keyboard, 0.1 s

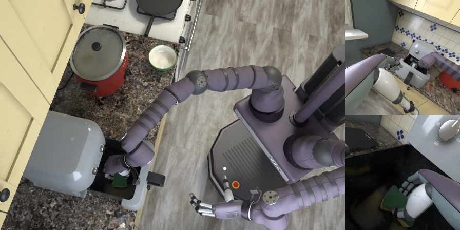R -190 1481 319, -2 99 -10, -100 -2 0, 35, tips 15 9 140, 22 60 141, 4 58 141, -13 58 137, -27 54 121. L 165 1235 231, -40 58 71, 86 -4 51, 114, tips 15 24 137, 21 -109 141, 4 -109 141, -13 -110 136, -28 -111 118. Camera 1536, 3 93 38, 100 -3 0

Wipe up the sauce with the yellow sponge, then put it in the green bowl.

R> d4 r12 w2 k1 e2 j2 x15
